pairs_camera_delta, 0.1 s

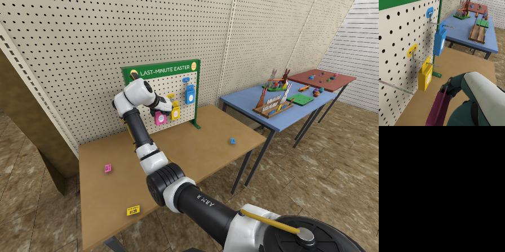R -144 -66 678, -28 49 83, 81 -33 48, 51, tips 15 13 124, 23 79 126, 6 79 125, -10 42 56, -22 42 51. Base. Head -34 34. Camera 1439, 3 -80 -60

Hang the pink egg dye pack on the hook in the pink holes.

position x=-13 y=-11 z=+12 rotation rx=+0.4 ry=+1.3 rz=+1.1 grip=-15 thumb thumb_x=+1 thumb_y=+12 thumb_z=-1 index index_x=-1 index_y=-6 index_z=+0 middle middle_x=+0 middle_y=-6 middle_z=-1 ring ring_x=+0 ring_y=-1 ring_z=+0 little little_x=+0 little_y=+0 little_z=+0
